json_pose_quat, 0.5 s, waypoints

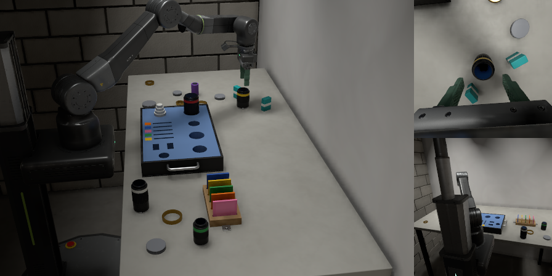R 719 314 128, 0 0 -100, 2 100 0, 72. Base. Camera 291 -1545 903, 12 87 -49, 99 -15 -1
{"arm": {"position": [0.719, 0.314, 0.128], "rotation": [0.002, -0.009, -1.000, 0.001], "gripper": 0.072}, "base": [0.000, 0.000, 0.000]}

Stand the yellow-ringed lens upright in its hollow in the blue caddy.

{"arm": {"position": [0.715, 0.315, 0.061]}}
